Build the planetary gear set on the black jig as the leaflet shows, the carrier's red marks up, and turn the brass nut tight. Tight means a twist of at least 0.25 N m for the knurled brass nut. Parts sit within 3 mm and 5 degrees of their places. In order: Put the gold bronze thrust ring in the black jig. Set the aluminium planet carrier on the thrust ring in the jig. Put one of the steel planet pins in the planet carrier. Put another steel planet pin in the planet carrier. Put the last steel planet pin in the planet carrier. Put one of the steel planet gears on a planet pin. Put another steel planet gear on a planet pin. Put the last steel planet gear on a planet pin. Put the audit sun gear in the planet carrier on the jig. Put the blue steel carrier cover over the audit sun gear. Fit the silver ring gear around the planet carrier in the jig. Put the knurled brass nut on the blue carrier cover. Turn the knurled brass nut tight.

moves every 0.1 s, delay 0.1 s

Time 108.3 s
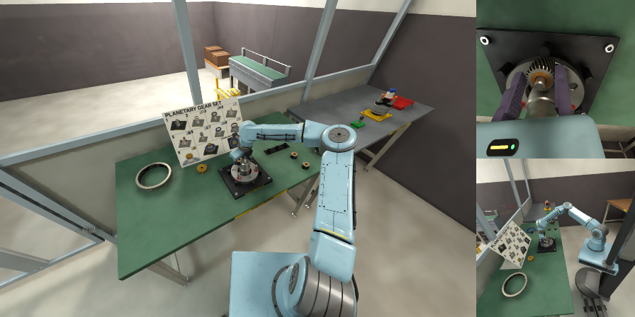C546 R503651397485598515572500570042e580584348 E502546

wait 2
R500491500
R502482499
R508473499501502501500
R515468499502505502500e515481485
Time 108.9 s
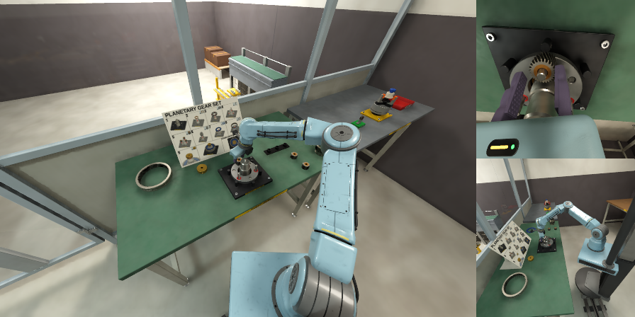C546 R504646396485598515572500570042e580581347 E502546

R524464498504507504500e524479479
R532465498506509505503e531478473
R539470498507511505500e535480469
R543478497508513506500e537485466
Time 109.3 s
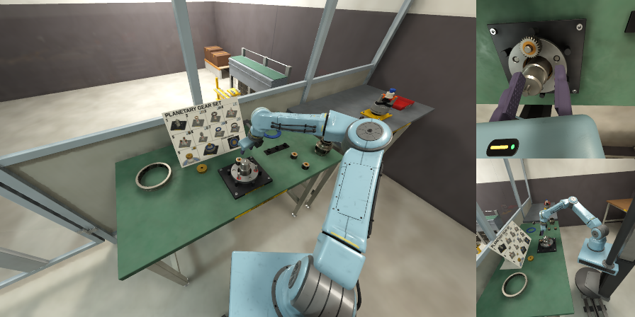C546 R516631396481595524580500561045e589572338 E502546

R545493497509513506500e538493467
R546505498509513505500e537500470
R545513498509513504500e535505472
R546518498510513504500e533508473
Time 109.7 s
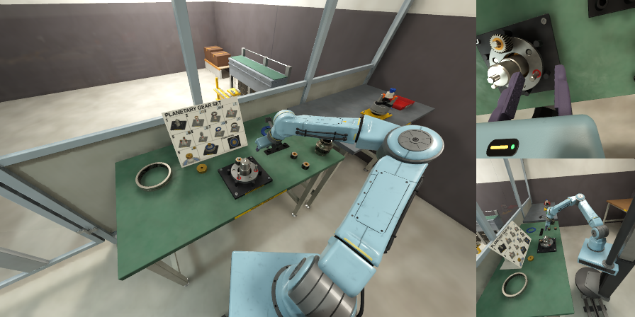C546 R535629395480589541590500543045e606568324 E502546

R547520497510513504500e532511473
R547521497510513504503e531515474
R547520497511513503503e530520475
R547520497511513502500e530524475
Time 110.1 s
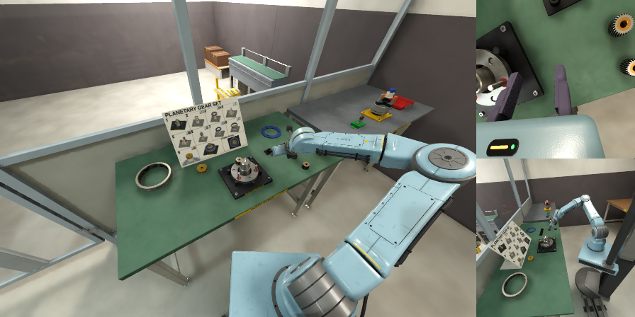C546 R556637393485581557597500524048e620573312 E502546

R547519497511513501500e529530476
R547519497511513501500e529535475
R547519497510513501500e526539476
R546519497510513500500e524542476
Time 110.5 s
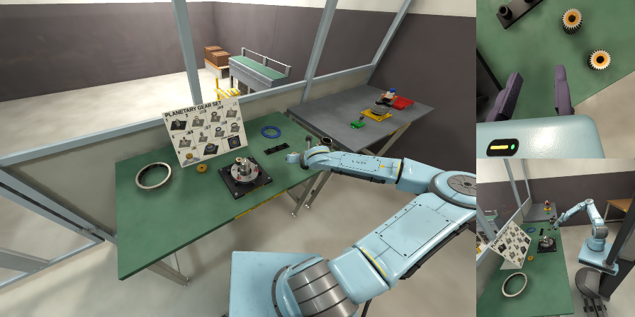C546 R577646392496570572600501505048e633586301 E502546

R543517498510512499500e520541477
R536515498509510499500e515535480
R526511498506507499500e509526486
R518507498504505499500
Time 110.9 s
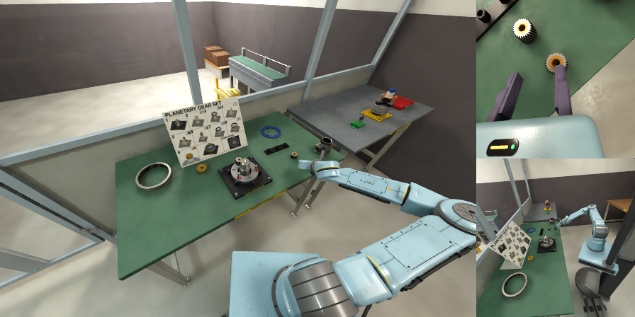C546 R594653391509560580599500488048e642603291 E502546

R509504499
hold
hold
R500503506
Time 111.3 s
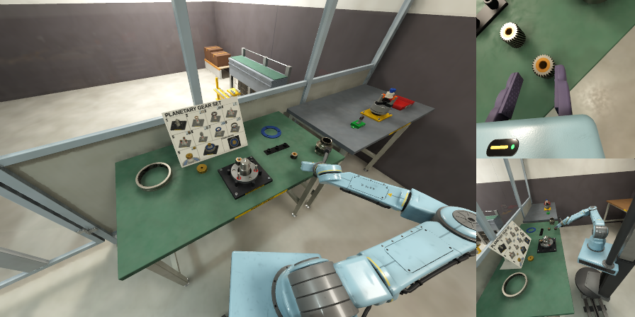C546 R598654391512557581599500485048e643607288 E502546

R501506511500500500497
R500511513500500500497
R500514511
R501514507
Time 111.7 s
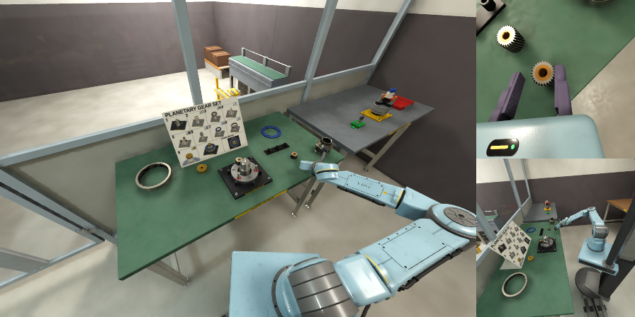C546 R598658395512557581599500485045e642609292 E502546

R500511503500500500496
R498506501
R497503501
hold
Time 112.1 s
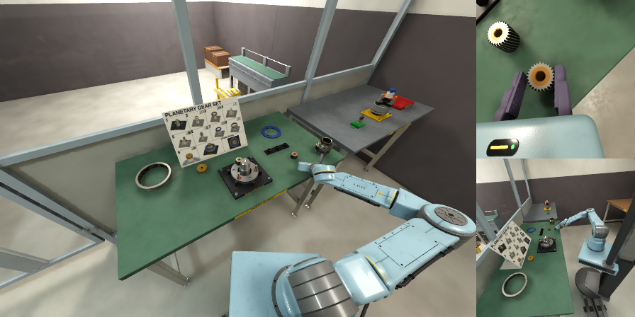C546 R598662397512557581599500485041e642614294 E502546

hold
R500500499500500500460
hold
hold
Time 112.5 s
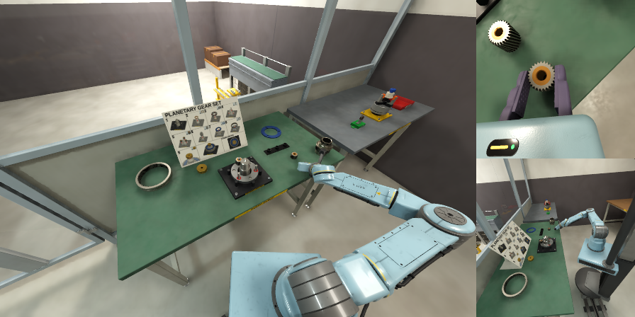C546 R597662397512557581599500485034e642614294 E502546

hold
hold
hold
R497492499e499496501
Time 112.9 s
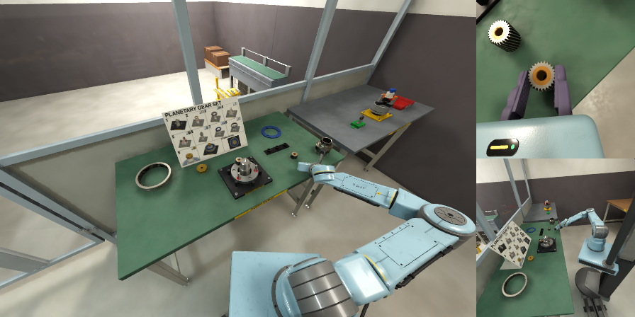C546 R597662396512557581599500485034e642614294 E502546

R493484497500499500500e499489500
R480482492500498500500e498485503
R467483487500497500500e496485508
R457484483500496500500e493488514
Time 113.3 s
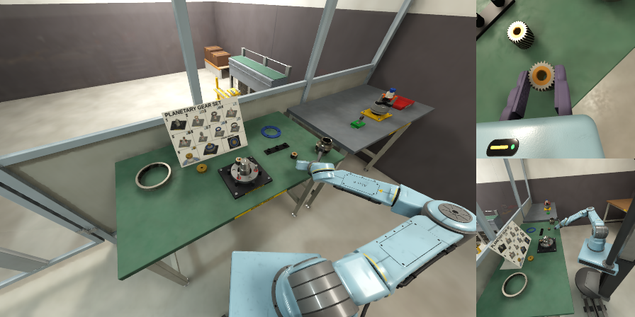C546 R591656394511558581599500487034e641610294 E502546

R453484481500496500500
R453484481500495500500
R451484481500495500500e485481524
R452484481500496500500e482481527
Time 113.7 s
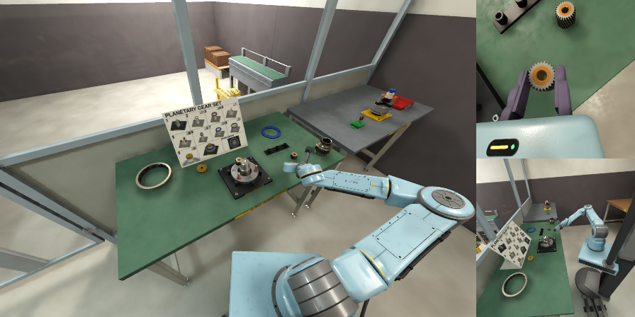C546 R571649386505558582600500494034e638603302 E502546

R451484481500496500500e477478530
R451483483500495500500e473474531
R450483486500495500500e467473534
R450483489500495500500e463473534
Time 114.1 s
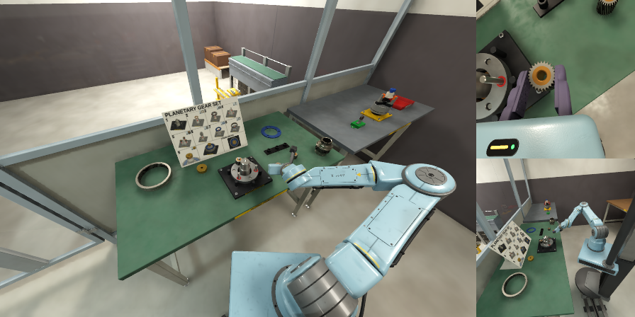C546 R549642378499557582600500501034e628593314 E502546

R449483490500495500500e458474533
R450484489500496500500e456472530
R449484488500496500500e452471527
R450485485500496500500e451472523
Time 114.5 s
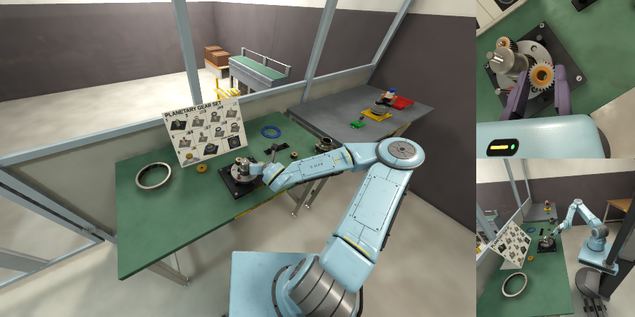C546 R527635373494558581600500508034e610581329 E502546

R453489483500495500500e452475519
R460500489500495500500e459489519
R469511497500496501500e468505519
R482515505500498501500e483515516
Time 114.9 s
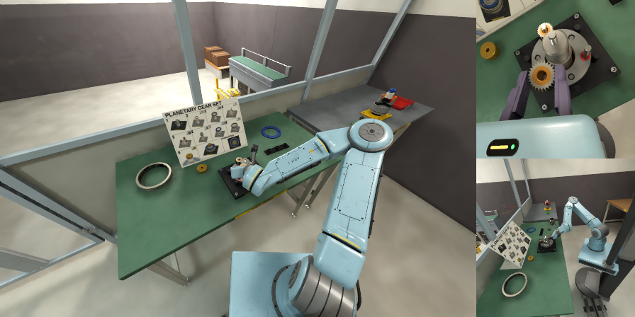C546 R509632368489558581599500514034e590572338 E502546

R493513508e495517511
R499507506
hold
R500499500
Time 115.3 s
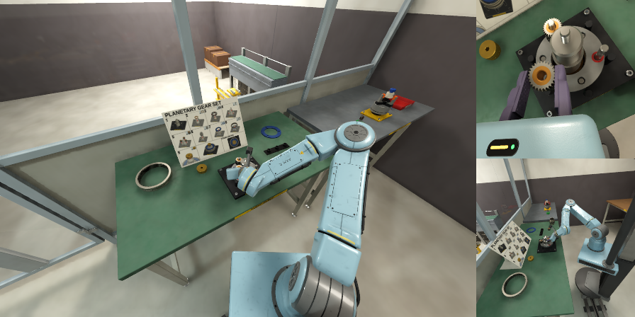C546 R504637370487558581599500516034e585577343 E502546

hold
R500500500
R499504500
R499508500
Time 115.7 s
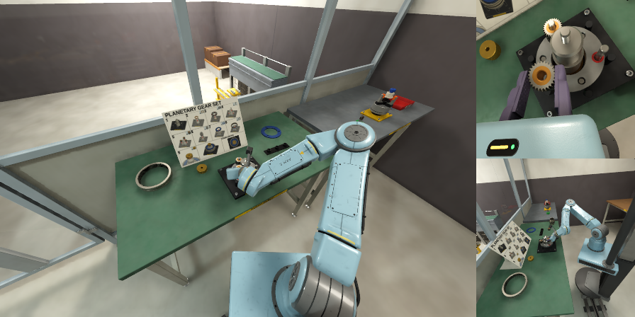C546 R504638370487558581599500516034e585578343 E502546

R500510500
R501511499
R501516500e499516507
R500520500e500523510
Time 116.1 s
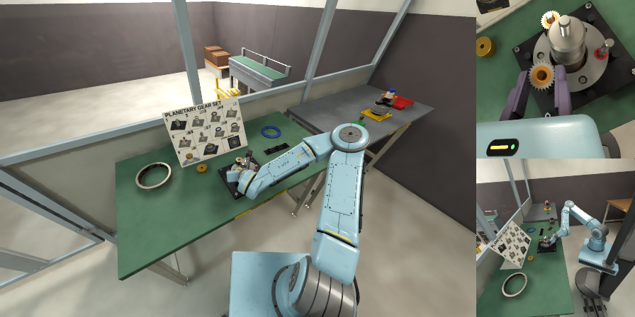C546 R504642370487557581599500516034e584580345 E502546

R499517500e499519508
R500513499e499512505
Re500505502
R500502500
